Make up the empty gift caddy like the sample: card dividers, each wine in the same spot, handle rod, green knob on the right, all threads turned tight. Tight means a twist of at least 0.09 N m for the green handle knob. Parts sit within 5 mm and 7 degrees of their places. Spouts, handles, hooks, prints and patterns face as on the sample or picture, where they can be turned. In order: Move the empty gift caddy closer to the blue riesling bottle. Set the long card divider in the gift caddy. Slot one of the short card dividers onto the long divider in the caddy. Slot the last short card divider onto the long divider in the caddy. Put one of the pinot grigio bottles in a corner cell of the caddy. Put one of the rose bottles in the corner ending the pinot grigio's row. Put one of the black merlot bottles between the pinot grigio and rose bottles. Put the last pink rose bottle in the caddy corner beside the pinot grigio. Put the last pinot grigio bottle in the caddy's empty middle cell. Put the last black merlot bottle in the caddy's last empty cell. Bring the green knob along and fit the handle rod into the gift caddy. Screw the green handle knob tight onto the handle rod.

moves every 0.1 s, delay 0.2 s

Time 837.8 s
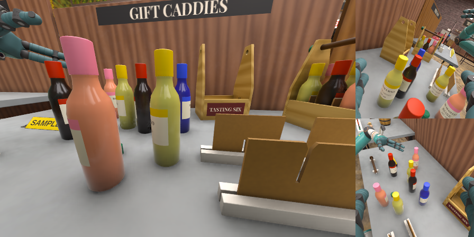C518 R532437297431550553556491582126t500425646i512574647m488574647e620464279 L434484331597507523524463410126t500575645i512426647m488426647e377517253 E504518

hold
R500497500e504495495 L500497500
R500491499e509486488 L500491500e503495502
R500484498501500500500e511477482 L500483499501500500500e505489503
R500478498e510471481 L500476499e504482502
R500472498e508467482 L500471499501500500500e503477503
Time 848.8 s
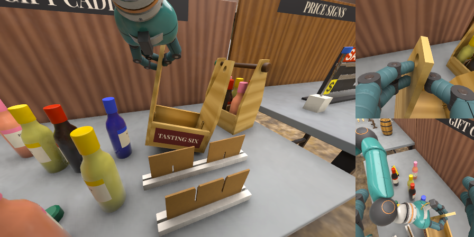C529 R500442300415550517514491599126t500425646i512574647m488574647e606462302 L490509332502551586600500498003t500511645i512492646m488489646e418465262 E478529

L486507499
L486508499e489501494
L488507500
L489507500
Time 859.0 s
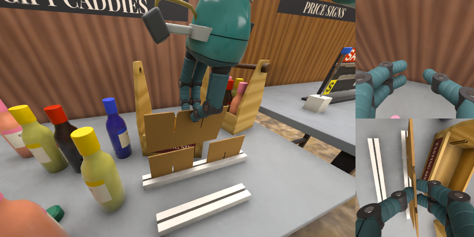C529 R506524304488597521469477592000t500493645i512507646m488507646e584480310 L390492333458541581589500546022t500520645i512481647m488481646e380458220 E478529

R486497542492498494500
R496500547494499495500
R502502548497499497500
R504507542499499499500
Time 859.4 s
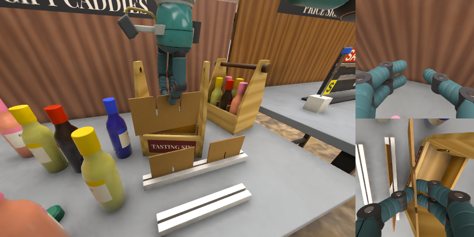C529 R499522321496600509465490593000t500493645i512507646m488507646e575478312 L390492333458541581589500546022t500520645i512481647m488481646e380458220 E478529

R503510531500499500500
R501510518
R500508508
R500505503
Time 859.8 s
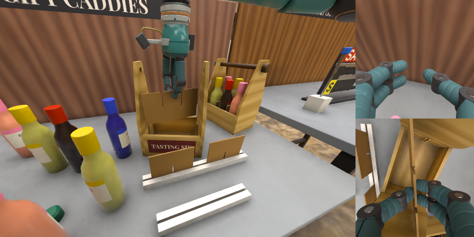C529 R500526335497600507464492593000t500493645i512507646m488507646e573479312 L390492333458541581589500546022t500520645i512481647m488481646e380458220 E478529

hold
hold
hold
R500500499501502500500
R500501499501505500500
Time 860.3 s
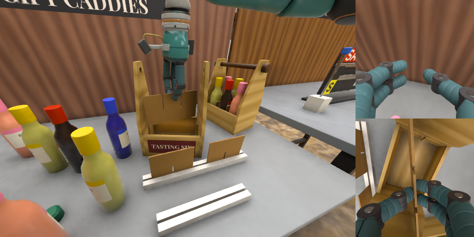C529 R500527336497600508464492593000t500493645i512507646m488507646e573480312 L390492333458541581589500546022t500520645i512481647m488481646e380458220 E478529

R500502499500510500500e500498501
R500503499500514500500
R500504499500516500500
R500504499500517501500
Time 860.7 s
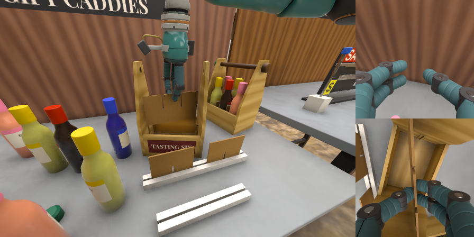C529 R500528336498600509475491596000t500493645i512507646m488507646e573479313 L390492333458541581589500546022t500520645i512481647m488481646e380458220 E478529

R501504499500516501500
R501503499501513500500
R500502499501509500500
R500501500500505500500
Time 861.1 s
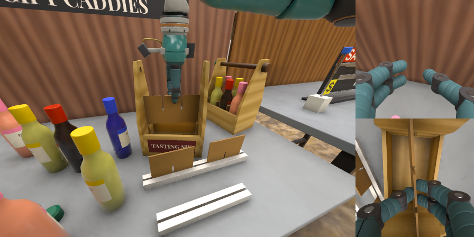C529 R500529335499600509499491600000t500493645i512507646m488507646e573481313 L390491333458541581589500546022t500520645i512481647m488481646e380458220 E478529

R500500500
R500500500500501500500
hold
hold
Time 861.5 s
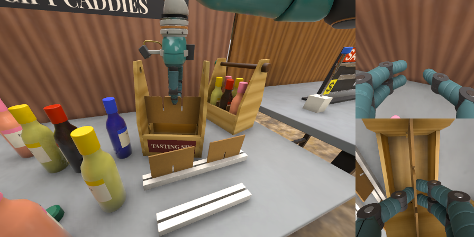C529 R500530335500600510506490599000t500493645i512507646m488507646e573481313 L390491333458541581589500546022t500520645i512481647m488481646e380458220 E478529

hold
R500501500
R500502500
R500503500
R500504501
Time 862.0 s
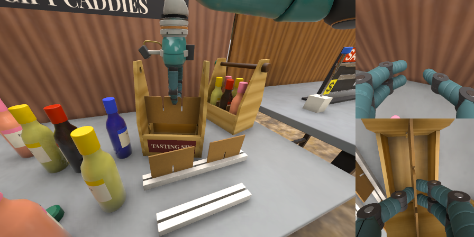C529 R500530335500600510506490599000t500493645i512507646m488507646e573481313 L390491333458541581589500546022t500520645i512481647m488481646e380458220 E478529

R500504501
R500504500
R500504500
R500504500
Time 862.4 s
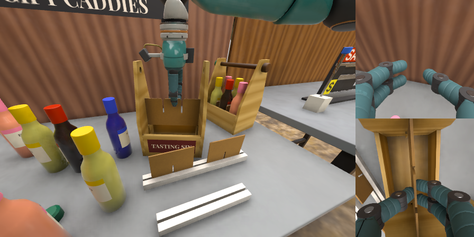C529 R500532335500600510506490599000t500493645i512507646m488507646e573482312 L390491333458541581589500546022t500520645i512481647m488481646e380458220 E478529

R500503500
R500502500
R500501500
R500501500
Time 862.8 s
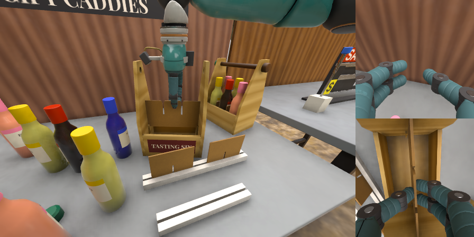C529 R500533335500600510506490599000t500493645i512507646m488507646e573483312 L390491333458541581589500546022t500520645i512481647m488481646e380458220 E478529

hold
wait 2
R500502500
R500505500499500499500
R500509500
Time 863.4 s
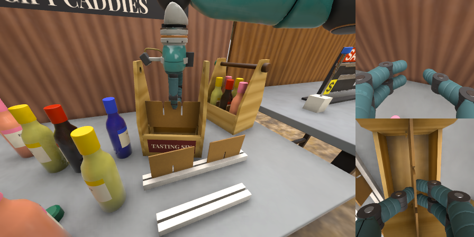C529 R500534335500600510506490599000t500493645i512507646m488507646e573483312 L390491333458541581589500546022t500520645i512481647m488481646e380458220 E478529

R500513500500500500500
R500516499
R500517499
R500517500
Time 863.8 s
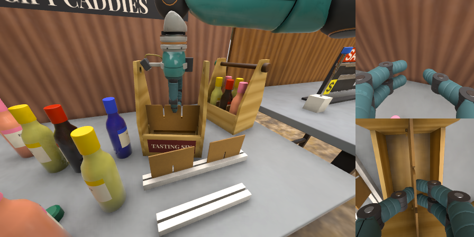C529 R500539335501600509506491599000t500493645i512507646m488507646e573486312 L390492333458541581589500546022t500520645i512481647m488481646e380458220 E478529

R500516500
R500513500
R500510500
R500507500
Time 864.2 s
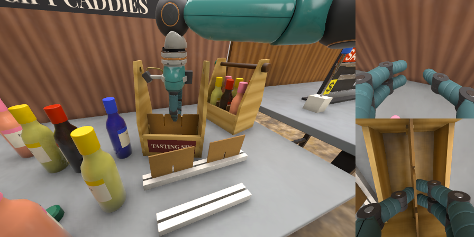C529 R500546335501600509506491599000t500493645i512507646m488507646e573490311 L390491333458541581589500546022t500520645i512481647m488481646e380458220 E478529

R500506500
R500504500
R500502500
hold
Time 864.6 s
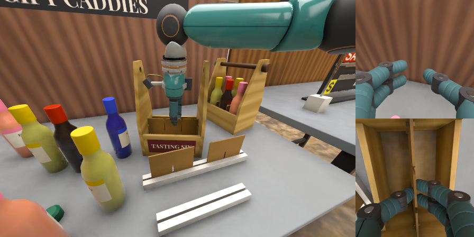C529 R500549335501600509506491599000t500493645i512507646m488507646e572491311 L390491333458541581589500546022t500520645i512481647m488481646e380458220 E478529

hold
Rt500510495i500492496m500492496
Rt500499500i500499500m500499500
Rt500499500i500501500m500501500
Rt500498500i500503500m500503500
Rt500497500i500504500m500504500
Rt500495500i500506500m500506500
Rt500495500m500504500
Ri500503500
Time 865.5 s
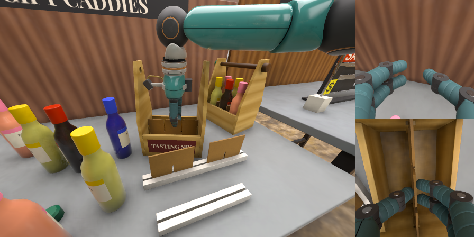C529 R500549335501600509506491599005t500489645i512511647m488511647e572491311 L390492333458541581589500546022t500520645i512481647m488481646e380458220 E478529

Rm500501500
hold
R500498500
R500494500
R500487500
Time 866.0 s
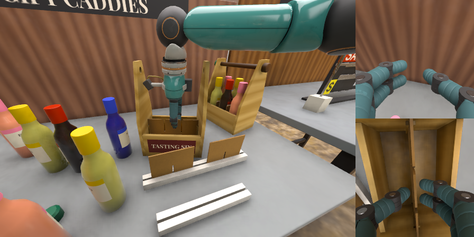C529 R500549335501600509506491599012t500485645i512515647m488514647e573491311 L390491333458541581589500546022t500520645i512481647m488481646e380458220 E478529

R500479500e500486503
R500474500
R500475500
R500481500
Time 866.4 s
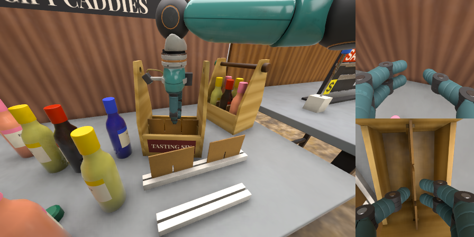C529 R500542335501600510506490599012t500485645i512515647m488514647e573486312 L390491333458541581589500546022t500520645i512481647m488481646e380457220 E478529

R500487501
R500493500
R500497500
hold
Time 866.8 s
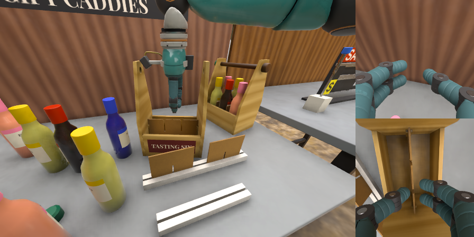C529 R500534335501600509506491599012t500485645i512515647m488514647e573483312 L390492333458541581589500546022t500520645i512481647m488481646e380458220 E478529

hold
hold
R500500496499499500500t500491500i500508500m500509500
R501500491498496501500
R502500483498493501500i500507500
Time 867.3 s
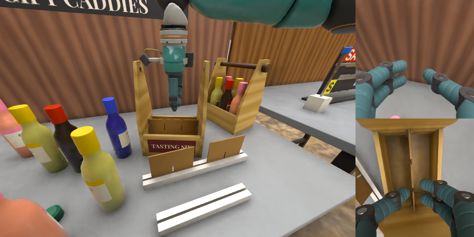C529 R500534335501600509506491599013t500484645i512515647m488515647e573483312 L390492333458541581589500546022t500520645i512481647m488481646e380458220 E478529

R504500474498490502500
R506499464498487502500
R508500459498486501500
R509502459498488499500
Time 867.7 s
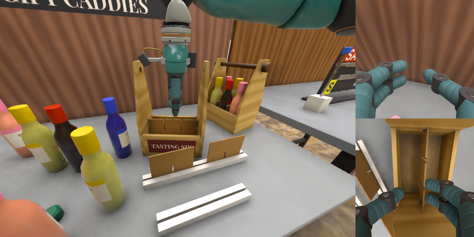C529 R501534326497600506494494600030t500476645i512523647m488523647e578484311 L390492333458541581589500546022t500520645i512481647m488481646e380458220 E478529

R508506463498490498500
R506508471498492497500
R504510480498494497500
R502510489497497498500
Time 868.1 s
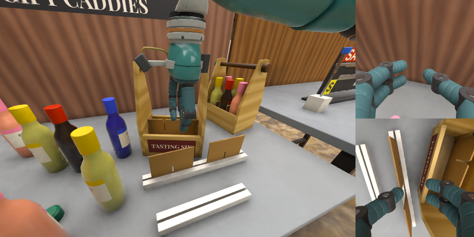C529 R505535309498600504476496597030t500476645i512523647m488523647e580487311 L390492333458541581589500546022t500520645i512481647m488481646e380458220 E478529

R501509495
R500505499
hold
hold
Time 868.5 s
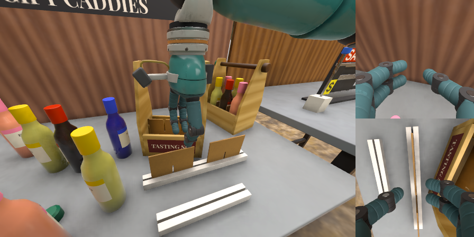C529 R506539304500600501472499596030t500476645i512523647m488523647e580489310 L390492333458541581589500546022t500520645i512481647m488481646e380458220 E478529

hold
R500504500t500504500i500495500m500495500
R500509500499499500500
R499514500t500504500i500495500m500495500
R499518499500499500500t500504500i500495500m500495500
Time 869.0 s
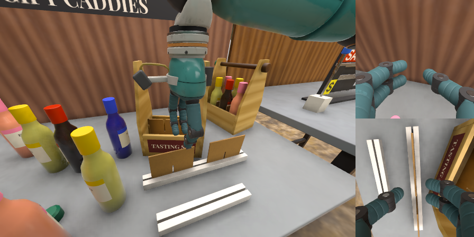C529 R506541304500600501472499596026t500478645i512521647m488521647e580490310 L390491333458541581589500546022t500520645i512481647m488481646e380458220 E478529

R500519499t500504500i500495500m500495500e501506499
R500517500t500504500i500495500m500495500
R500513501t500504500i500495500m500495500
R500508500t500504500i500495500m500495500
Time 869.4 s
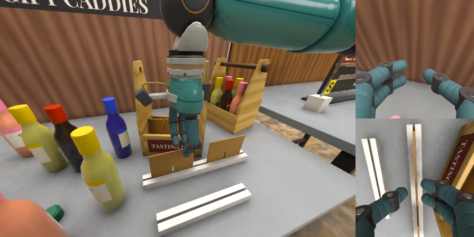C529 R505548304500600500471500596015t500483645i512515647m488515647e580493309 L390492333458541581589500546022t500520645i512481647m488481646e380458220 E478529

R500504500t500504500i500494500m500495500
Rt500504501i500494500m500494500
Rt500504501i500494500m500494500
Rt500505500
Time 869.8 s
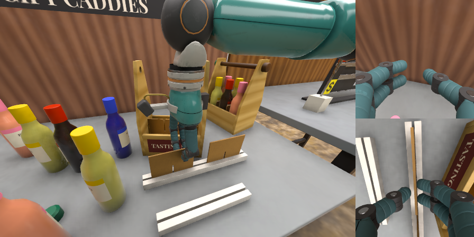C529 R505551304500600500471500596004t500487645i512509647m488509647e580494309 L390491333458541581589500546022t500520645i512481647m488481646e380457220 E478529

Rt500504498i500496498m500497498
Rt500512493i500491495m500491495
R500499500t500519489i500485492m500486492
R500494500t500520489i500484492m500485493
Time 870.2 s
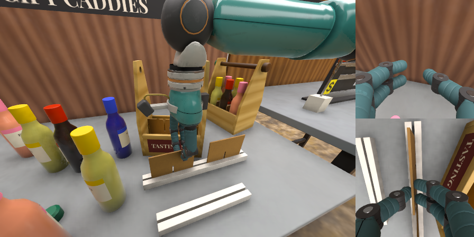C529 R505551304500600500471500596000t500489646i512506647m488506647e580494309 L390491333458541581589500546022t500520645i512481647m488481646e380457220 E478529

R500488500m500485493
R500477500
R500466501500499500500
R499457504500495500500
